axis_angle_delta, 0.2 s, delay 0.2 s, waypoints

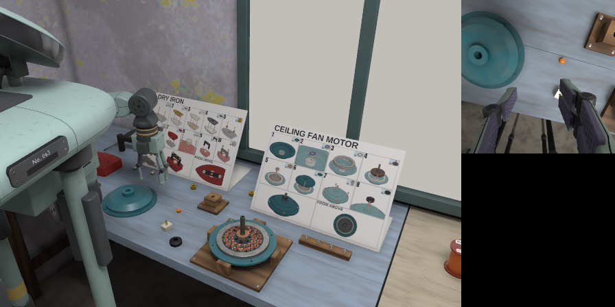R 513 -54 930, -1 -1 -100, 4 -100 1, 60. Base. Camera -411 -629 1569, 84 28 -47, 31 -95 -2

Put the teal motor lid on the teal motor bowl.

position: 3.2 9.5 -1.0; rotation: 0.27 -0.11 0.96 2.6
base: 0.0 0.0 0.0
